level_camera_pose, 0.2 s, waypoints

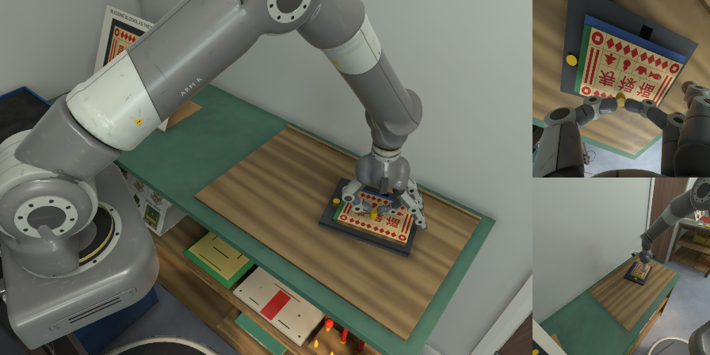R 253 727 658, 4 100 -1, 99 -4 -16, 10, tips 0 -18 158, 30 105 171, 0 15 161, -30 106 171. Camera 805, 0 68 73, 100 0 0
R563682415504600499599496484010t500500500i500500500m500500500r500500500

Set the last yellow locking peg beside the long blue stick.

R570682427505600498595495470000t500502499m500496498
